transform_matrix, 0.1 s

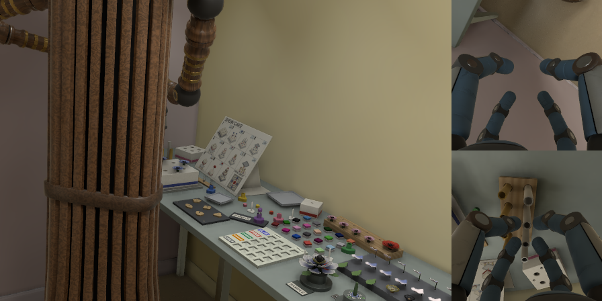R 677 108 151, 0 0 -100, 98 -22 0, 31, tips 0 -25 179, 26 0 179, 0 26 179, -26 0 179. L 456 424 242, 0 0 -100, -77 -64 0, 60, tips 0 40 179, 40 0 179, 0 -40 178, -39 0 179. Base. Camera -1518 -606 709, 96 15 -25, 18 -98 10
right matrix: 0.219 0.976 0.000 0.677 0.976 -0.219 0.005 0.108 0.004 -0.001 -1.000 0.151; gripper: 0.031; thumb: 0.000 -0.025 0.179; index: 0.026 0.000 0.179; middle: 0.000 0.026 0.179; ring: -0.026 0.000 0.179
left matrix: 0.641 -0.768 -0.002 0.456 -0.768 -0.641 0.000 0.424 -0.001 0.002 -1.000 0.242; gripper: 0.060; thumb: 0.000 0.040 0.179; index: 0.040 0.000 0.179; middle: 0.000 -0.040 0.178; ring: -0.039 0.000 0.179
base: 0.000 0.000 0.000

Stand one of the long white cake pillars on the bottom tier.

right matrix: 0.219 0.976 -0.001 0.677 0.976 -0.219 0.004 0.108 0.004 -0.002 -1.000 0.133; index: 0.027 0.001 0.179; middle: 0.000 0.025 0.179
left matrix: 0.641 -0.768 -0.002 0.456 -0.768 -0.641 0.000 0.424 -0.001 0.001 -1.000 0.242; gripper: 0.061; index: 0.039 0.000 0.179; middle: 0.000 -0.040 0.179; ring: -0.040 0.000 0.179
